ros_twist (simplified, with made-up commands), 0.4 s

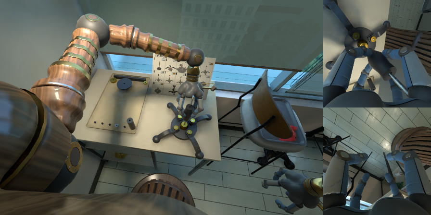R 304 -500 934, 0 0 -100, 0 100 0, 80, tips 0 -50 179, 50 0 179, 0 50 179, -50 0 179. L 515 5 1063, -46 -12 -88, -44 -83 34, 48, tips 0 34 178, 34 1 178, 0 -33 178, -33 1 178. Base. Camera 103 19 1705, 52 17 -84, 31 -95 0

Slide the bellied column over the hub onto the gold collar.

right_twist: {linear: {x: 0.000, y: 0.000, z: 0.000}, angular: {x: 0.00, y: 0.00, z: 0.00}}
right_gripper: {position: 0.079}
right_thumb: {thumb_x: 0.000, thumb_y: 0.000, thumb_z: 0.000}
right_index: {index_x: 0.000, index_y: 0.000, index_z: 0.000}
right_middle: {middle_x: 0.000, middle_y: 0.000, middle_z: 0.000}
right_ring: {ring_x: 0.000, ring_y: 0.000, ring_z: 0.000}
left_twist: {linear: {x: 0.000, y: 0.000, z: -0.152}, angular: {x: 0.00, y: 0.00, z: 0.00}}
left_gripper: {position: 0.034}
left_thumb: {thumb_x: 0.000, thumb_y: 0.000, thumb_z: 0.000}
left_index: {index_x: 0.000, index_y: 0.000, index_z: 0.000}
left_middle: {middle_x: 0.004, middle_y: 0.000, middle_z: 0.000}
left_ring: {ring_x: 0.000, ring_y: 0.000, ring_z: 0.000}
cmd_vel: {linear: {x: 0.000, y: 0.000}, angular: {z: 0.000}}
